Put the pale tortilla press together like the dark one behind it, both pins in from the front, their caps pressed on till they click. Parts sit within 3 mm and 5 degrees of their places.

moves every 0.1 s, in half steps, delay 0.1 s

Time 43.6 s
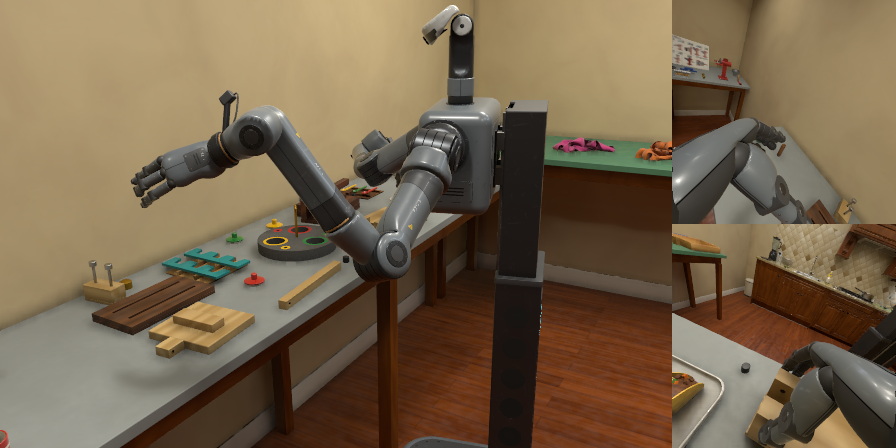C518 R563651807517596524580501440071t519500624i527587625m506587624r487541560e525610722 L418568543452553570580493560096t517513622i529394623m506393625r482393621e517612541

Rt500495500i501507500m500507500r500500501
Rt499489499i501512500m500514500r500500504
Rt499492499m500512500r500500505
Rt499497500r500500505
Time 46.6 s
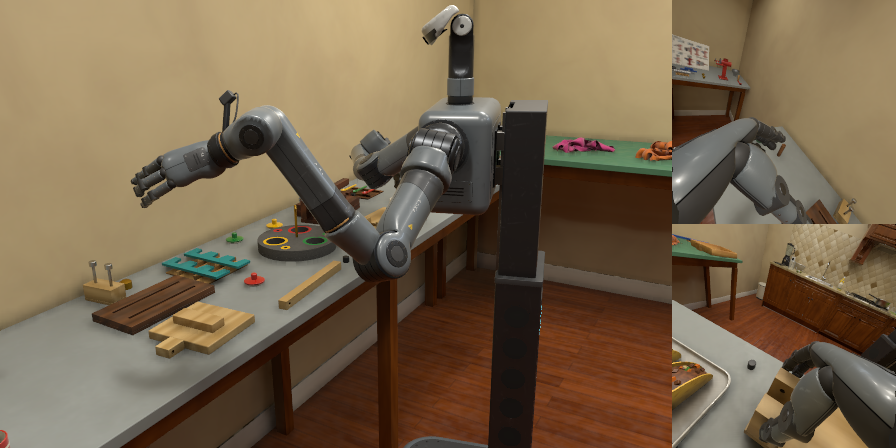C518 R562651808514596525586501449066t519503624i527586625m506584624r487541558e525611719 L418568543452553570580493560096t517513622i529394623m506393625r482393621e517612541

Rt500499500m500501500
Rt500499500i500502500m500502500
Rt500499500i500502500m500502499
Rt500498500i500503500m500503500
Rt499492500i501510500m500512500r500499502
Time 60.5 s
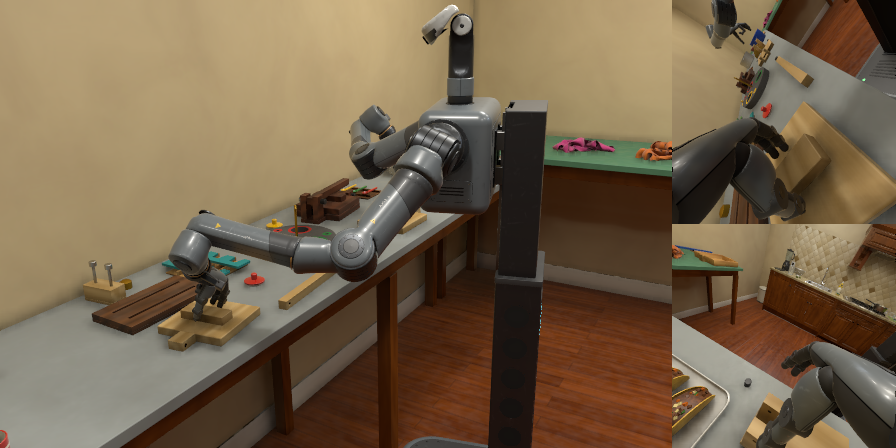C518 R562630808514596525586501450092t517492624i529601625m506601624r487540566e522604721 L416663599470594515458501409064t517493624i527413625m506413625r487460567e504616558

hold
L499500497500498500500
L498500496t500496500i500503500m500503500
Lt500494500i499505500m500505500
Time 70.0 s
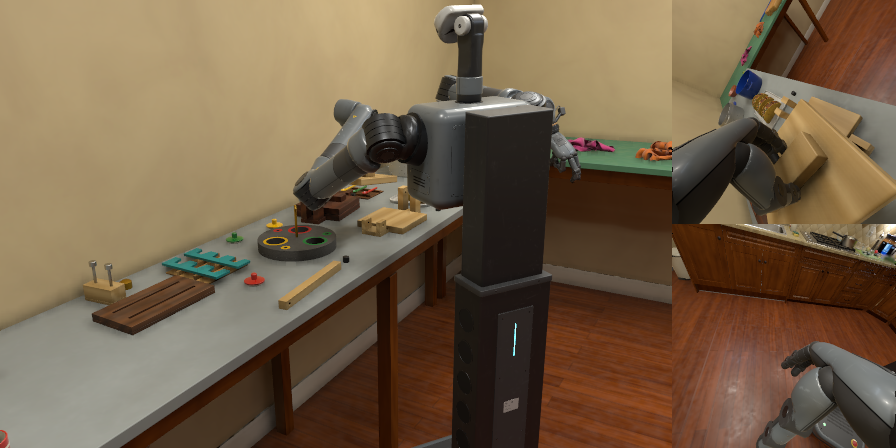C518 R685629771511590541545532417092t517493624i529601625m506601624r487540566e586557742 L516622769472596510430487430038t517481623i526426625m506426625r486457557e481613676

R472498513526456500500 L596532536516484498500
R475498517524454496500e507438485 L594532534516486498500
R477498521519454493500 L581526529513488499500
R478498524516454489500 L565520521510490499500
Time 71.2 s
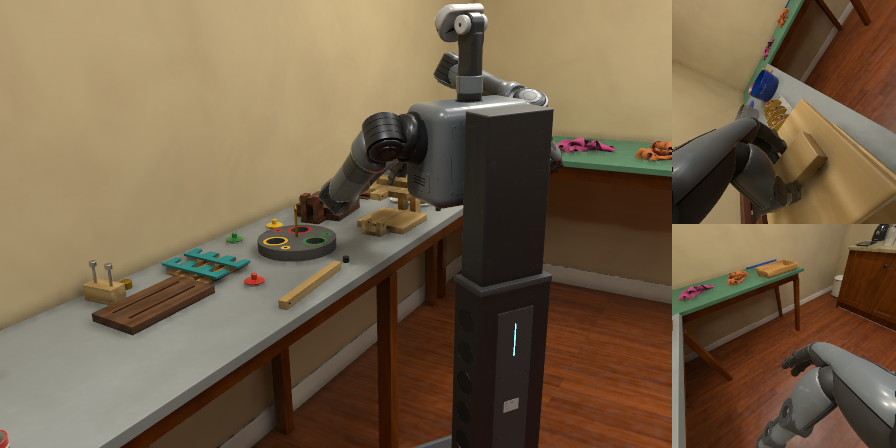C518 R669627788472576559596527511092t517493624i529601625m506601624r487540566e584543737 L546634781472594520442500418038t517481623i526426625m506426625r486457557e497619683

R478496516503456473500
R475496513503456473500e482534495
R475498513503456473500e496512500
R475496513503456473500e502506501
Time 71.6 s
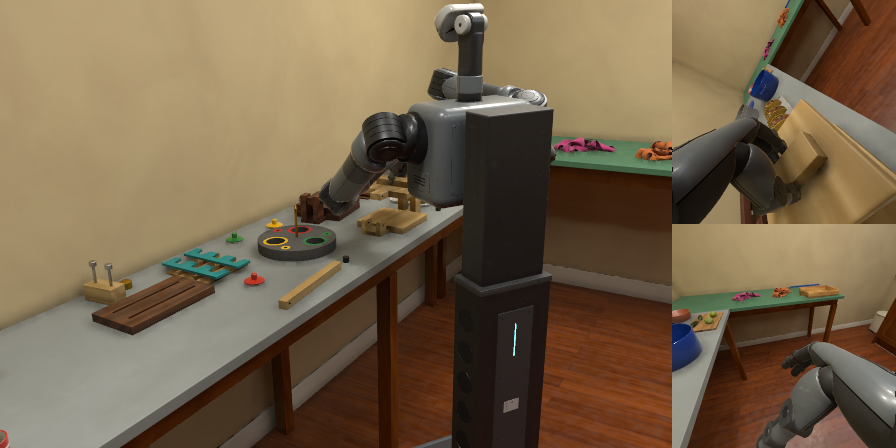C518 R664627792469580551590507543092t517493624i529601625m506601624r487540566e579553736 L545634781472594520442500419038t517481623i526426625m506426625r486457557e497619683

R475496510503456473500e502502501
R472496506505456474500e497502501
R479498503504468479500e502500501
R493498500501486491500
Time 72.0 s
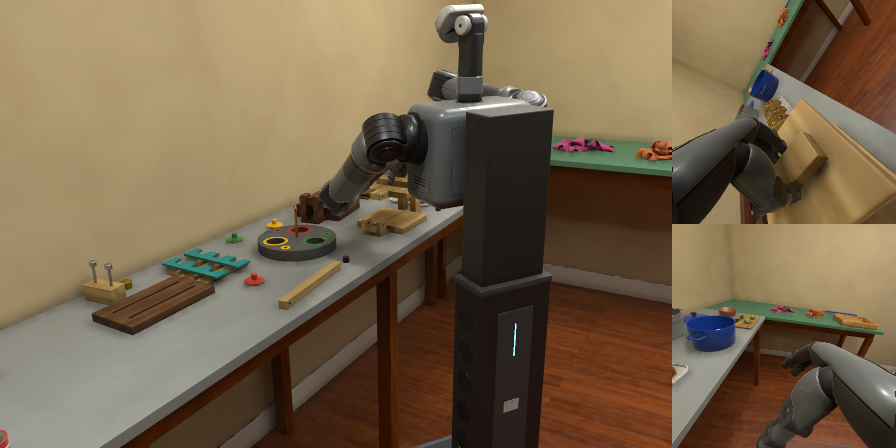C518 R658626794471585543570489570092t517493624i529601625m506601624r487540566e579554736 L546634781472594520442500419038t517481623i526426625m506426625r486457557e497619683

hold
R501498498
hold
hold
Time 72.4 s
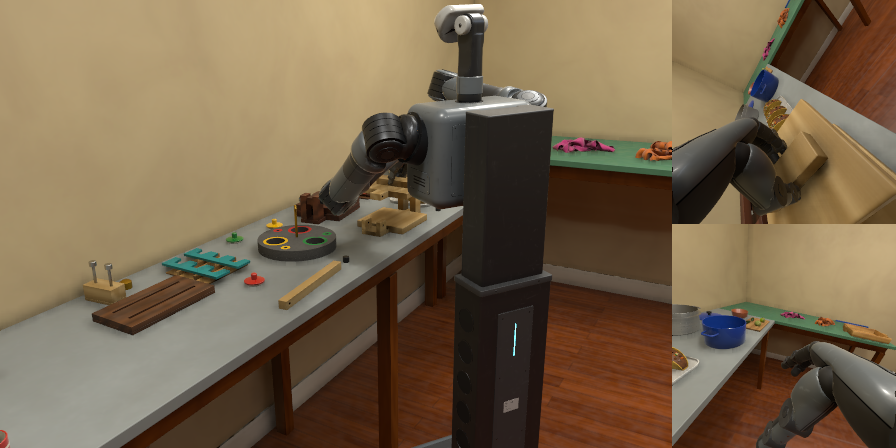C518 R657626794472586542565486574092t517493624i529601625m506601624r487540566e580553736 L546634781472594520442500419038t517481623i526426625m506426625r486457557e497620683

hold
R499498497 L499494497
hold
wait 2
Re508482503
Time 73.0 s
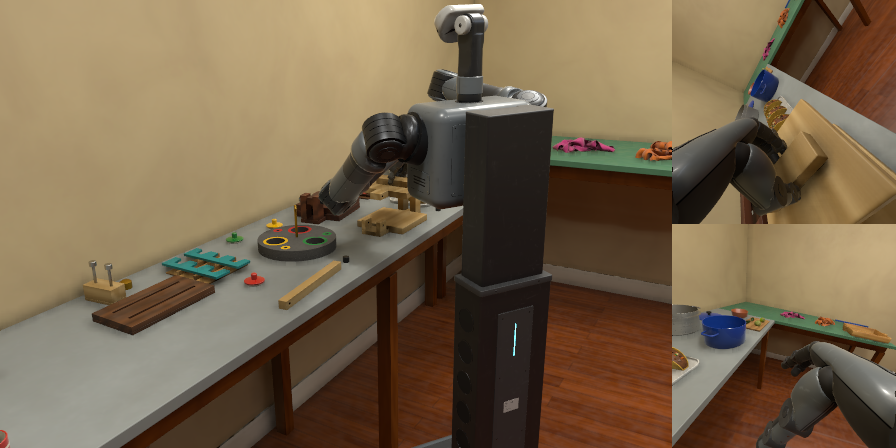C518 R657626794472586542566486574092t517493624i529601625m506601624r487540566e579553736 L545634781472594520442500419038t517481623i526426625m506426625r486457557e497620683

R501498498e529444507
Re547420509
Re556416505
Re557422501
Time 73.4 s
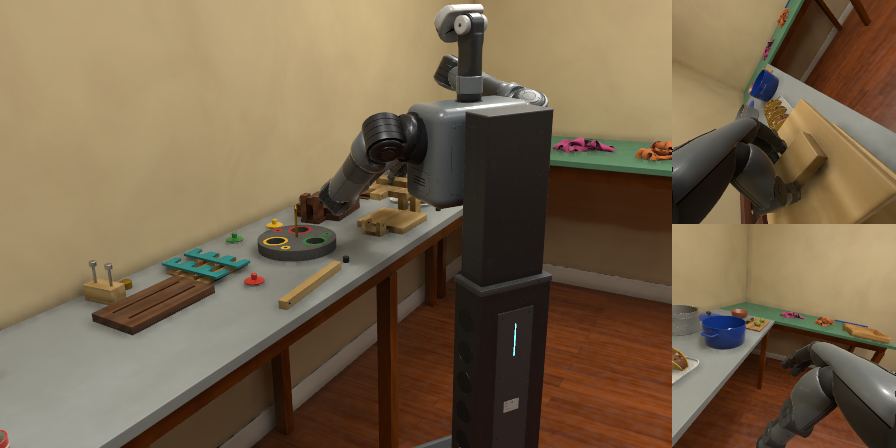C518 R657626794472586542566486574092t517493624i529601625m506601624r487540566e585543737 L545634781472594520442500419038t517481623i526426625m506426625r486457557e497619683

Re563428498
R498496499e571430493
Re576434489
R496498500500492496500e552460493
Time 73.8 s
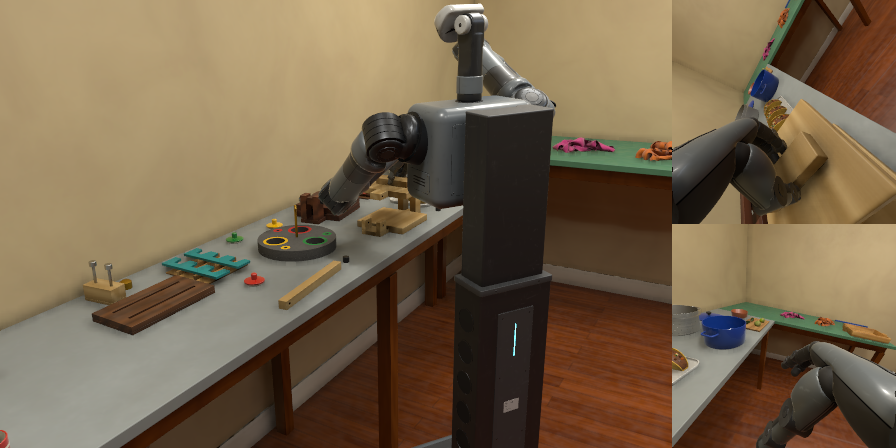C518 R657626794472586542566486574092t517493624i529601625m506601624r487540566e598527737 L545634781472594520442500419038t517481623i526426625m506426625r486457557e497619683

R484498499503474485500
R473496502503462476500
R466496502506456473500
R462496500506454473500
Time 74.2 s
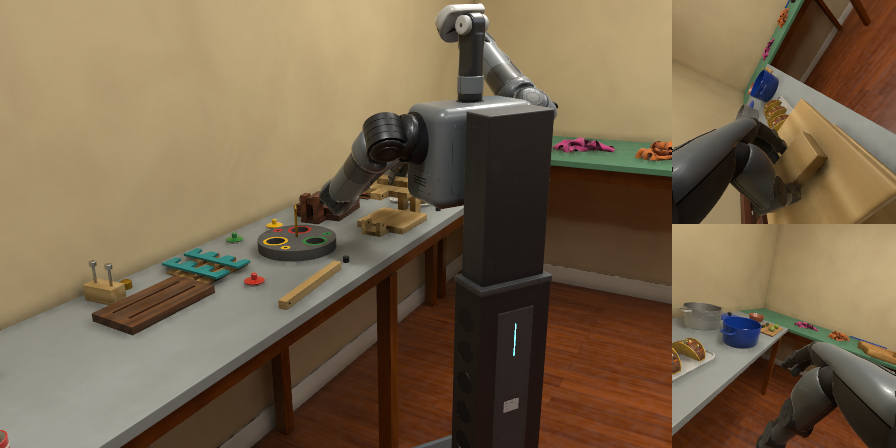C518 R653626794475589538547477585092t517493624i529601625m506601624r487540566e602525737 L546634781472594520442500419038t517481623i526426625m506426625r486457557e497619683

R464498496506454475500e478522505
R467496493508456477500e483518504
R465496492508456477500e483518501
R462496490507454478500
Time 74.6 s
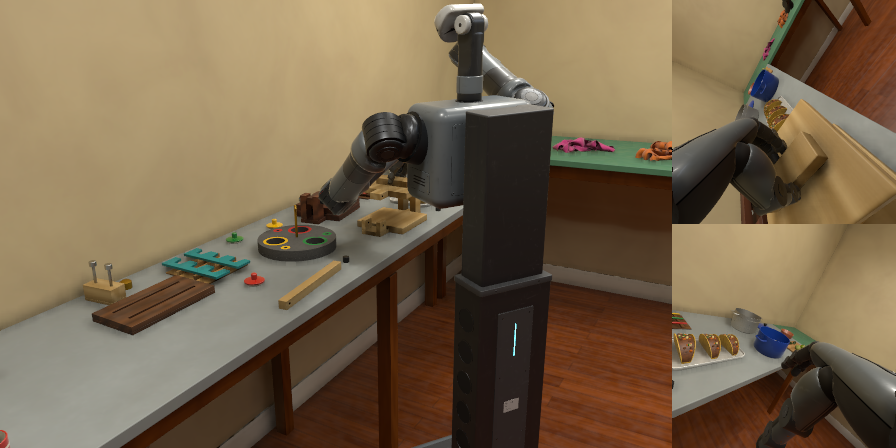C518 R645625794480591536511466593092t517493624i529601625m506601624r487540566e596530738 L545634781472594520442500419038t517481623i526426625m506426625r486457557e497619683

R460498488509454479500
R458498487509454479500
R458496485509454479500e488508497
R459496483511454479500e492502495
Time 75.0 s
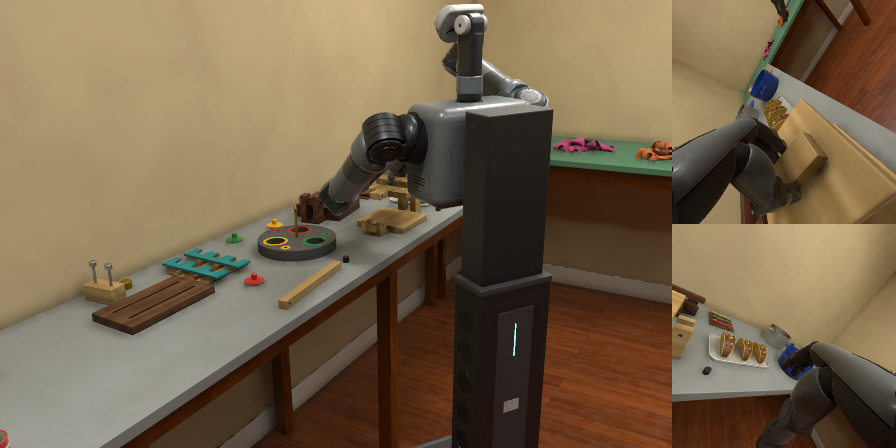C518 R636625791484592535472462588092t517493624i529601625m506601624r487540567e591534737 L545634781472594520442500419038t517481623i526426625m506426625r486457557e497619683

R460496481511454479500e483510494
R459498479509454479500e477514492
R457496477509454479500
R456496479510454480500
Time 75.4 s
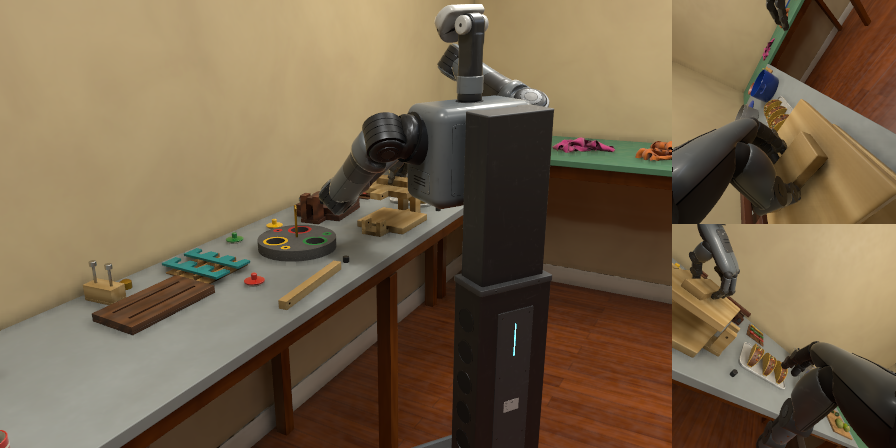C518 R627624787487592537439463570092t517493624i529601625m506601624r487540566e587536736 L545634781472594520442500419038t517481623i526426625m506426625r486457557e497619683

R458498480512452481500
R457498482511452483500
R456498484510452488500e489500491
R454496487511452490500e503484495
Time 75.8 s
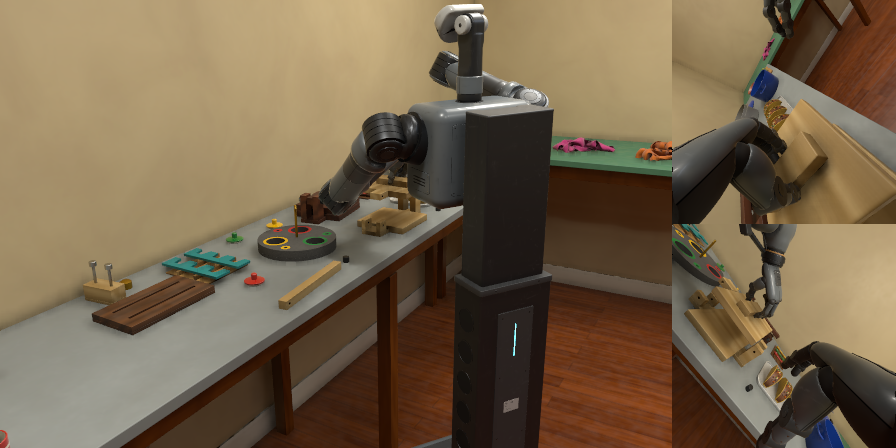C518 R617624784486590540414469540092t517493624i529601625m506601624r487540566e581540733 L545634781472594520442500419038t517481623i526426625m506426625r486457557e497619683

R452496490513450494500e510482499
R449496494513450501500e516486505
R448496500511452509500e516498512
R447496504510456514500e514508516
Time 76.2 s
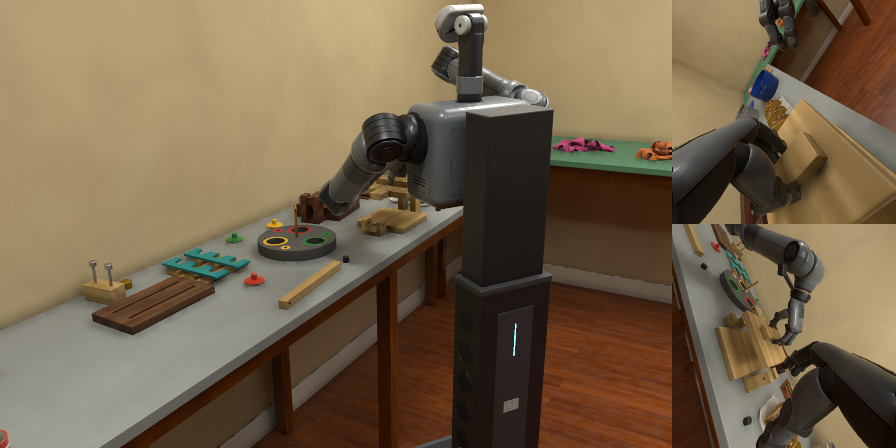C518 R606623782472587542405469503092t517493624i529601625m506601624r487540566e582537732 L545634780472594520442500419038t517481623i526426625m506426625r486457557e497620683

R456498505507466514500e509514515
R472498503504478512500
R486498500
hold
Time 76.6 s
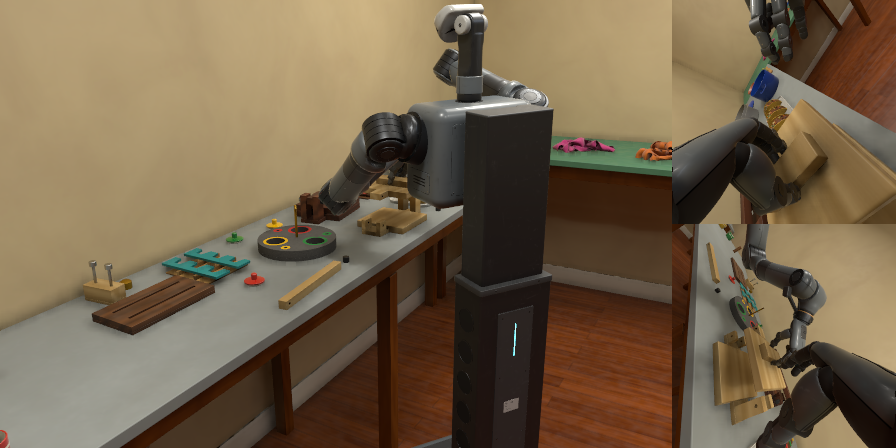C518 R597622783456582538410461480092t517493624i529601625m506601624r487540567e584539735 L545634781472594520442500419038t517481623i526426625m506426625r486457557e497619683

R501498498500500500500
hold
hold
hold
L497514498498500496500
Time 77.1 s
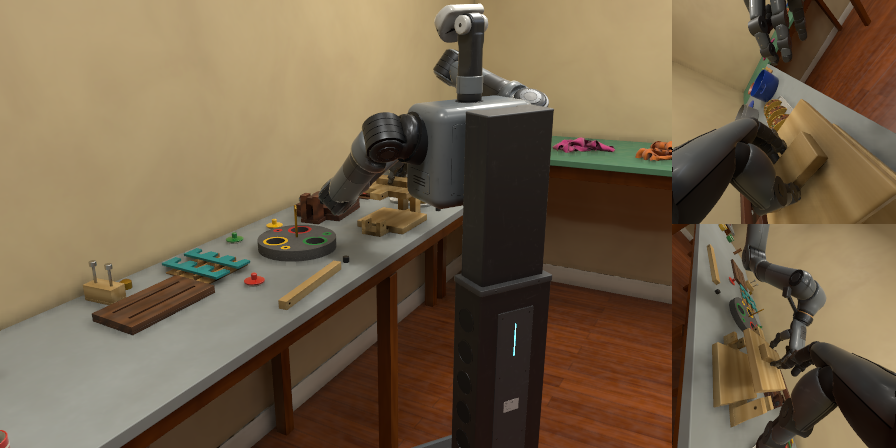C518 R597622783456582538410461480092t517493624i529601625m506601624r487540567e584540735 L545634781472594520442500419038t517481623i526426625m506426625r486457557e497619683

L492532497494500494500
L485546497492498490500
L486548500491498487500
L487546499492498490500
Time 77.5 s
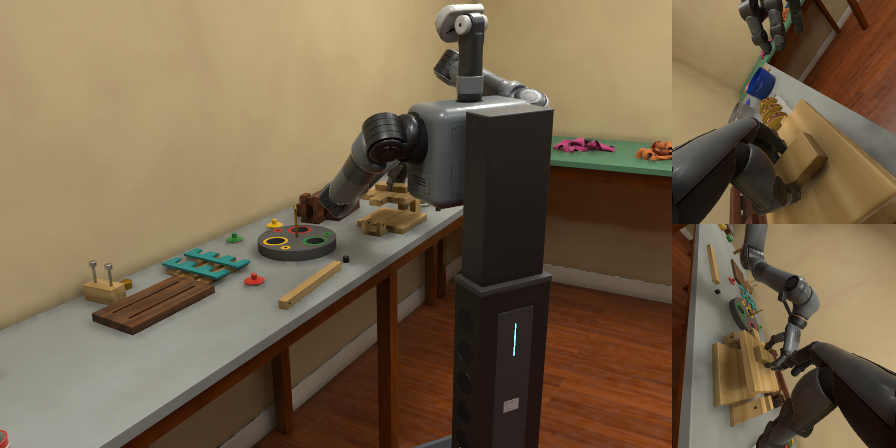C518 R597622783456582538410461480092t517493624i529601625m506601624r487540567e584540735 L544640780476596516442500418038t517481623i526426625m506426625r486457557e497621681

L492534497494500491500
L495516497496500495500
L499502497
hold
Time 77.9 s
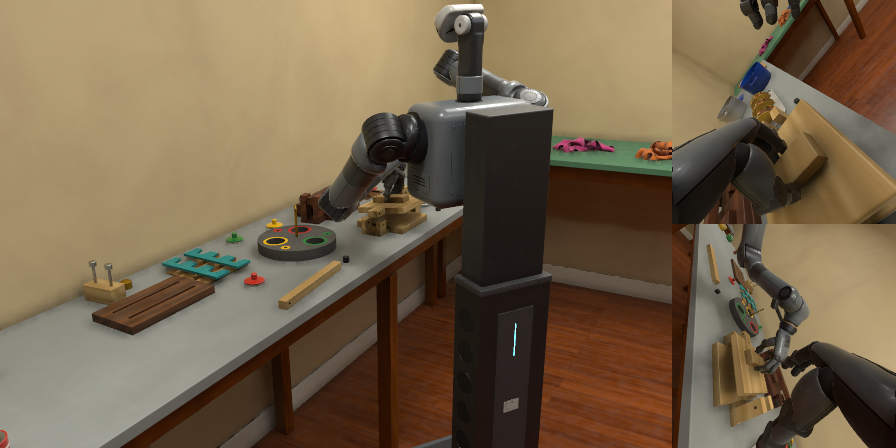C518 R597622783456582538410461480092t517493624i529601625m506601624r487540567e584540735 L542649780482598511443499418038t517481623i526426625m506426625r486457557e497623679

hold
hold
L497502501
L496508502499498497500
L493510503
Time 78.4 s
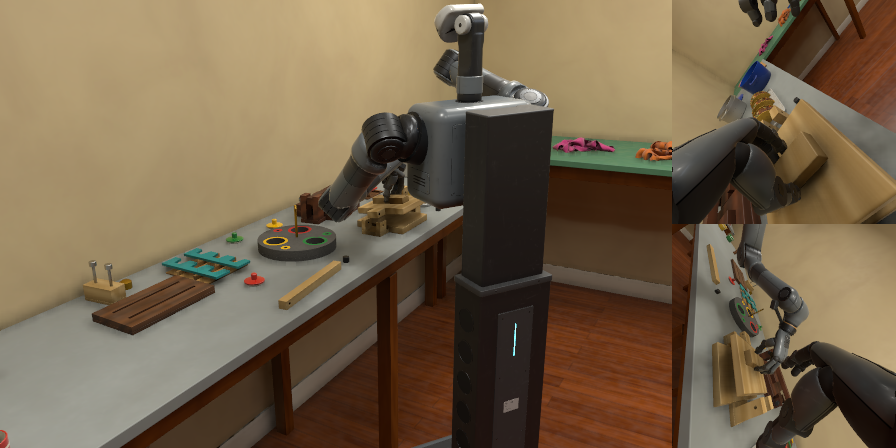C518 R597622783456582538410461480092t517493624i529601625m506601624r487540567e584540735 L541650780482598511443499418038t517481623i526426625m506426625r486457557e497623679

L495506504
L497508501502500504500
L502510497506500509500
L507514493510500514500
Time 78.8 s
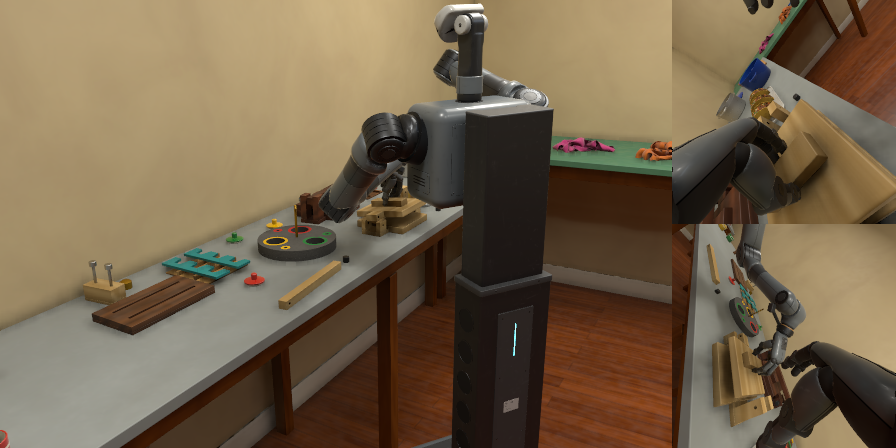C518 R597622783456582538410461480092t517493624i529601625m506601624r487540567e584540735 L540653781481598511444499417038t517481623i526426625m506426625r486457557e497624678

L511514490512500515500
L510516492510502511500
L505512496506502506500
L502506497
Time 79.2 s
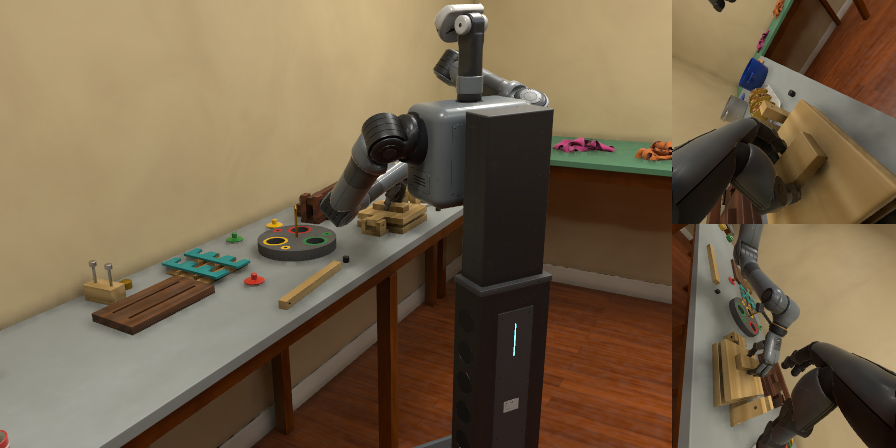C518 R597622783456582538410461480092t517493624i529601625m506601624r487540567e584540735 L542657780473594518443500418038t517481623i526426625m506426625r486457557e498626676

hold
hold
hold
L501496498
L500498500
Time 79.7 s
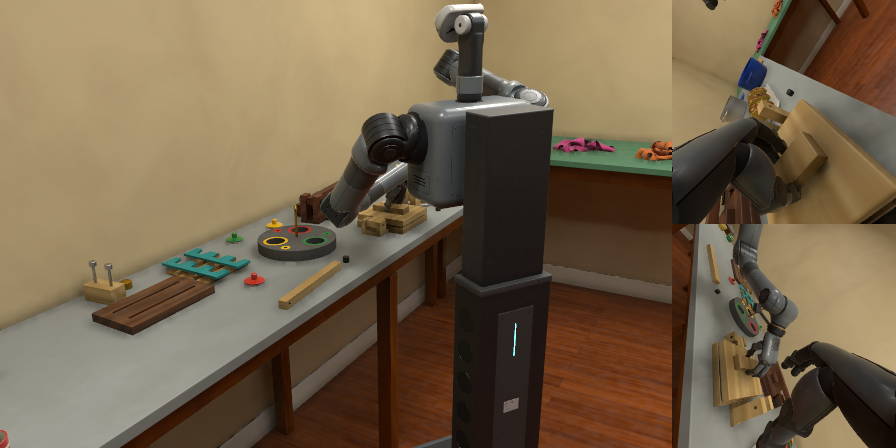C518 R597622783456582538410461480092t517493624i529601625m506601624r487540567e584540735 L542657780472594518443499418038t517481623i526426625m506426625r486457557e498626676

L500500500
hold
L501498498
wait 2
L501500498499500502500t503475494i499513497m500513496
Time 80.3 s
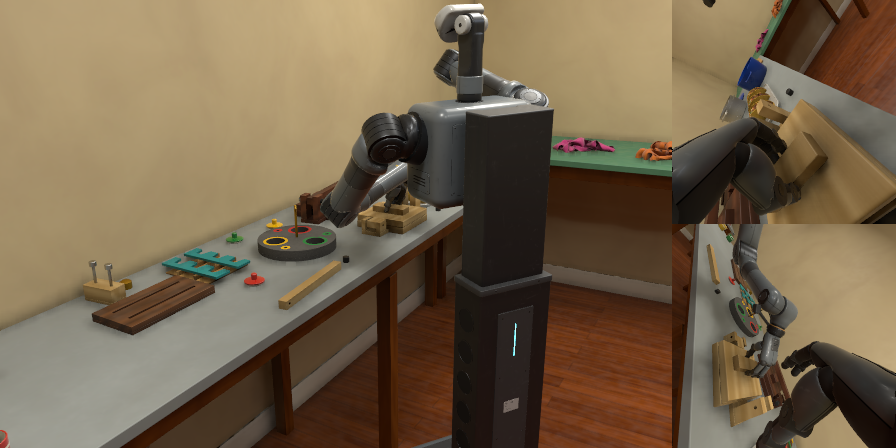C518 R597622783456582538410461480092t517493624i529601625m506601624r487540567e584540735 L542658780472594518443499418038t517481623i526426625m506426625r486457557e498626676

Lt500501500i500501500m500501500
Li500499500m500499500
Lt500501500i500498500m500498500
Lt500500499i500498500m500498500
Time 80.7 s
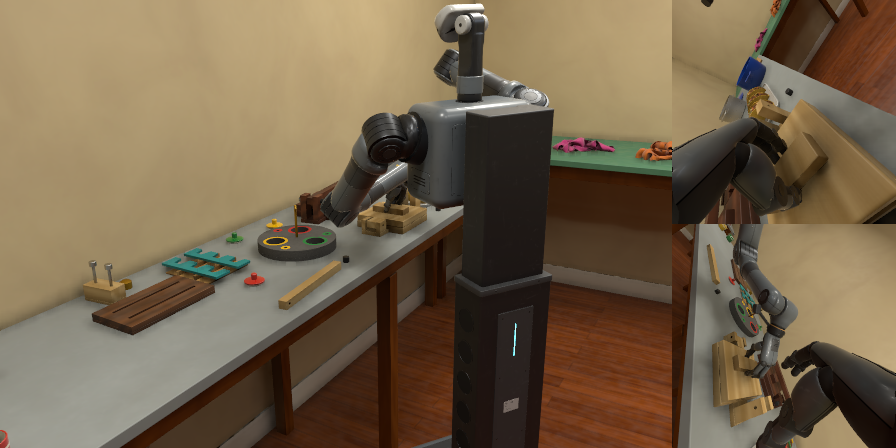C518 R597622783456581538410461480092t517493624i529601625m506601624r487540567e584540735 L542658780471594518443499418043t517484624i526425625m506425625r486457557e498626676

Lt500501500i500497500m500497500
Lt500508499i501492500m500492500r500501504
Lt500512500i501488500m500488500r500502506
Lt500509500r500502507
Li501492500m500496500r500501505
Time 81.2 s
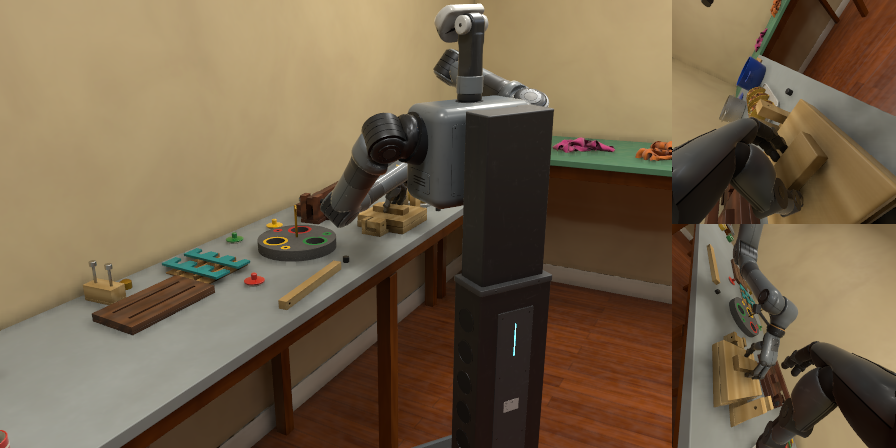C518 R597622783456581538410461480092t517493624i529601625m506601624r487540567e584540735 L542658780472594518443499418057t517490623i527417625m506417625r487459560e498626676

Lt500500501r500500504
Lt500499500i500498500
Lr500500502
hold
hold
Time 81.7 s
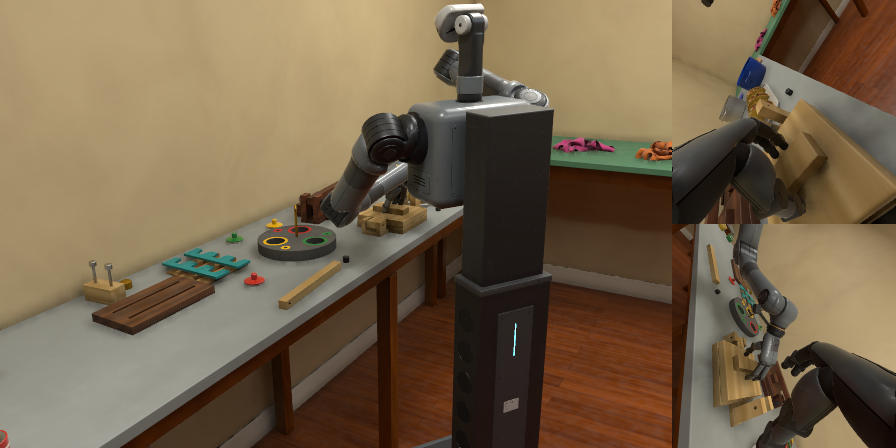C518 R597622783456581538410461480092t517493624i529601625m506601624r487540567e584540735 L542658780472594518443499418066t517494623i527410624m506413625r487460567e498626676

Li500501499
hold
Li500501500
L500500500i500502500
hold
Li500503500
Li500501500
hold
R500486500 L500490500
R500460500 L500468500i500501501
R501444498e501460479 L495444497500498500500
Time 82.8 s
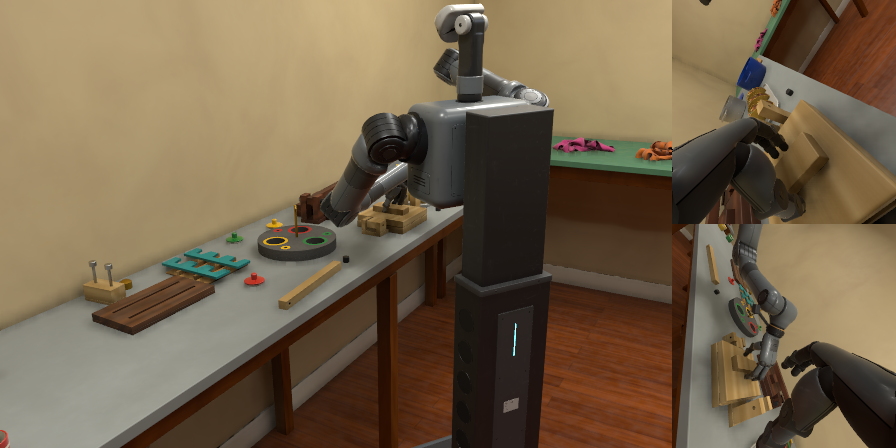C518 R597620783456581538410461480092t517493624i529601625m506601624r487540567e584539735 L542657780472594518443498418065t517494623i527413624m506413625r487460567e498626676

R499442497e511448479 L485426490500492500500
R501456498e514458483 L466428478500488500500
R500480500e508480491 L448440466498488499500i500500499
L433456457498488499500
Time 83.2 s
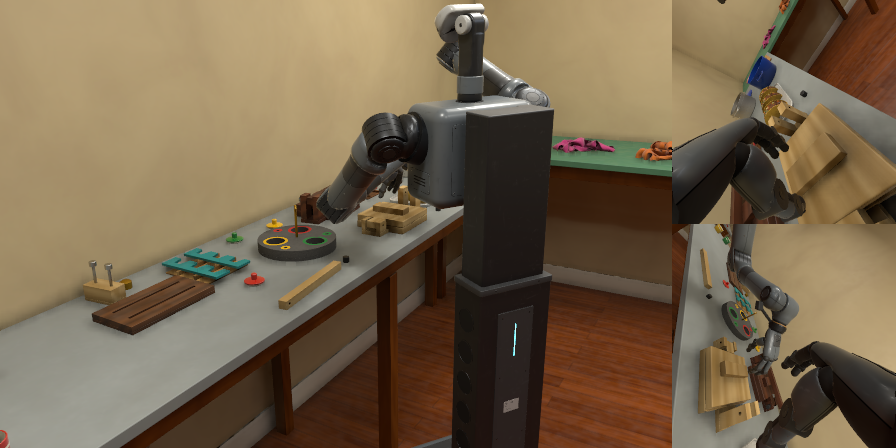C518 R598610783456581538410461480092t517493624i529601625m506601624r487540567e586530731 L537642777471594516448499414064t517494623i527414625m506413625r487460567e495624677

L423468453498488499500i500499500
L420480451498486499500
L423488450500486500500
L434498455499486502500
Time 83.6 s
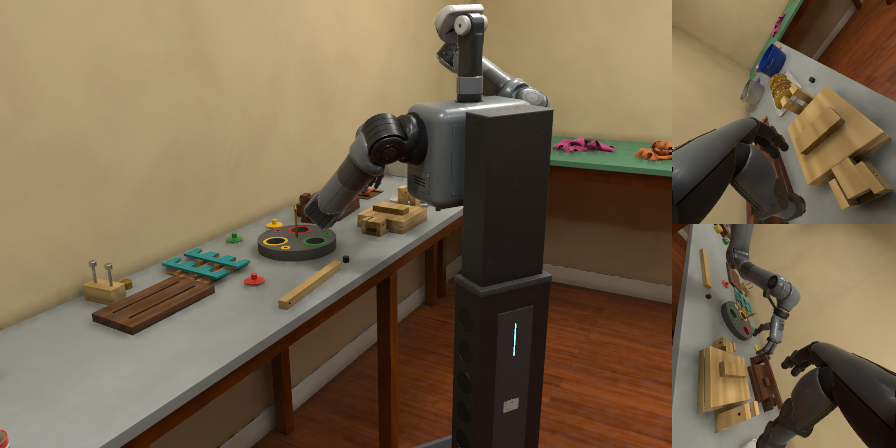C518 R597610783456582537410460480092t517493624i529601625m506601624r487540567e586529731 L521636767470595513457499410065t517494623i527413625m506413625r487460567e487625668

L453512470497486501500
L472518484497490501500
hold
hold
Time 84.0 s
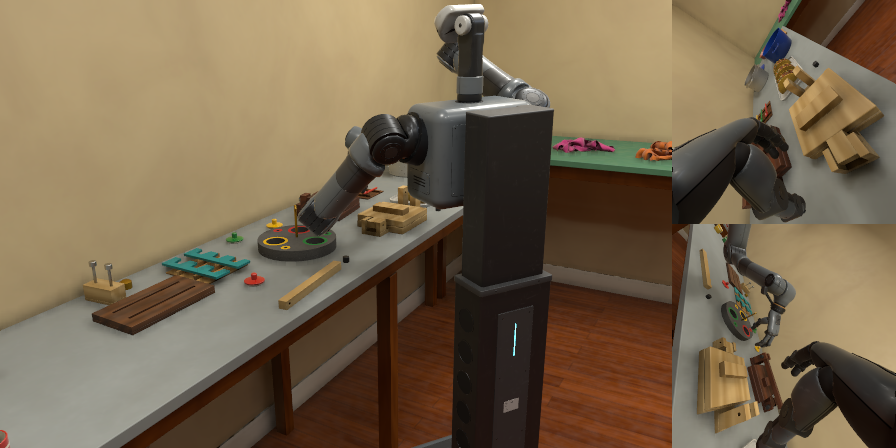C518 R597610783456581537410460480092t517493624i529601625m506601624r487540567e586529731 L512638761469595510464498407065t517494623i527413625m506413625r487460567e483626659

hold
hold
Li500499500m500501499
Lt500504501i501495501m500512496
Lt500511500i501488500m500533480
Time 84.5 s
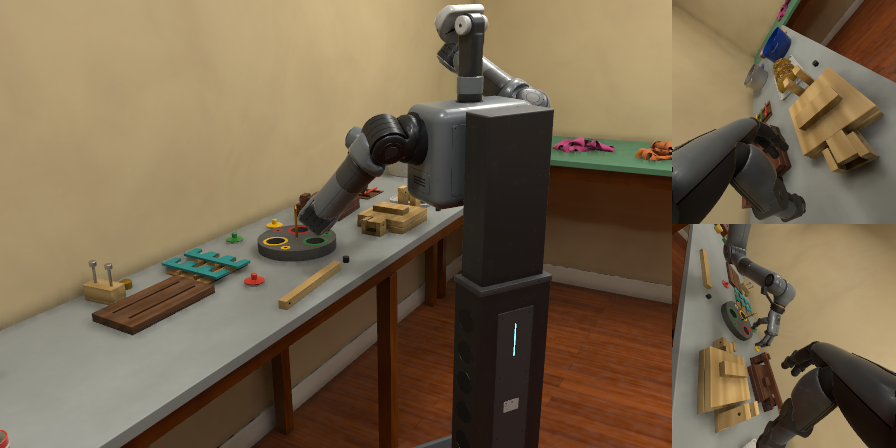C518 R597610783456581537410460480092t517493624i529601625m506601624r487540567e586529731 L512638761469595510464498407065t517494623i527413625m506413625r487460567e483626659

Lt500516499i501485499m500539463
Lt500515498i501488498m500529460
hold
hold
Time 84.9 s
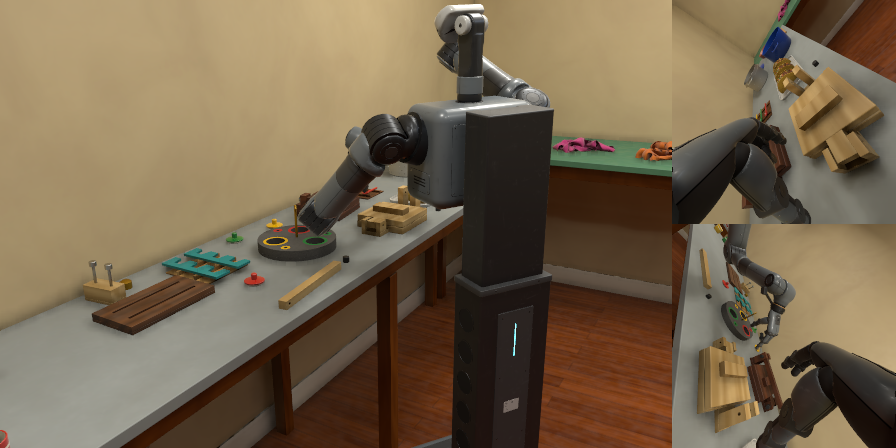C518 R597610783456581537410460480092t517493624i529601625m506601624r487540567e586529731 L512638761469595509464498407068t517509623i529397624m506453590r487460567e483626659

Lm500501494
Lm500500495
Rm500499500
Rt500499500i500501500m500485498
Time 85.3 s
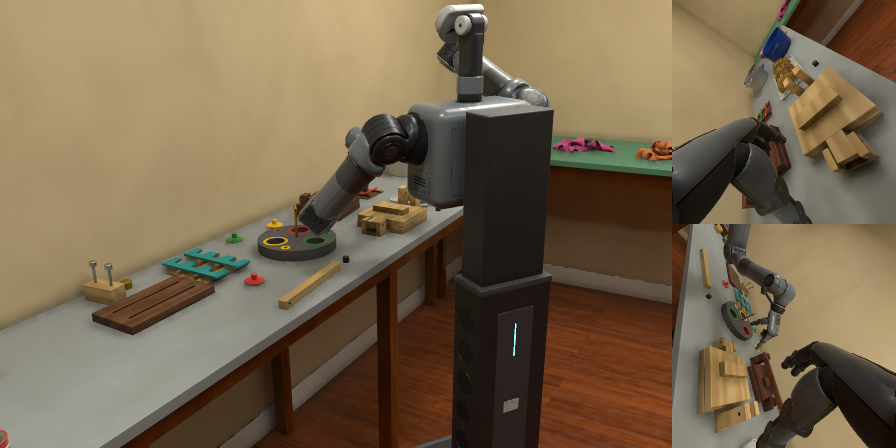C518 R597610783456581537410461480092t517493624i529601625m506601624r487540567e586529730 L512638761469595510464498407070t517513622i529397624m506456576r487460567e483626659

Rt500497499i500503499m500462487
Rt500495499i500503499m500449465
Ri500502499m500460454
Rt500497499
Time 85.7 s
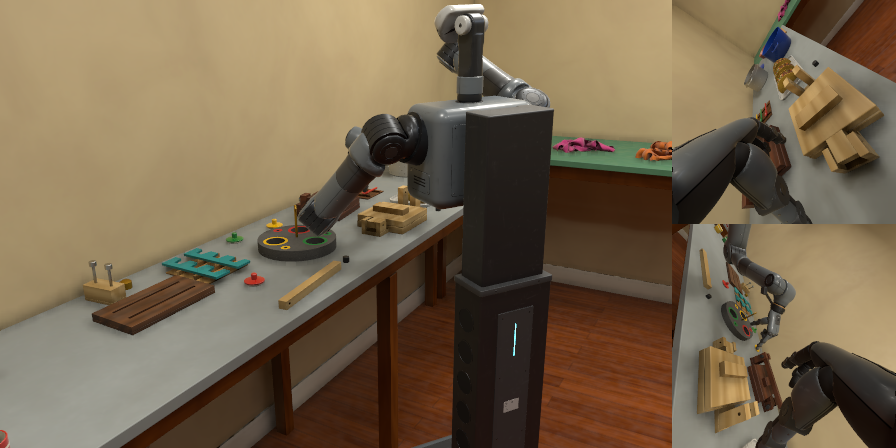C518 R597610783456581537410461480076t517490623i529602625m506563610r487540567e586529731 L512638761469595510464498407070t517513622i529397624m506456575r487460567e483626659

hold
hold
hold
hold
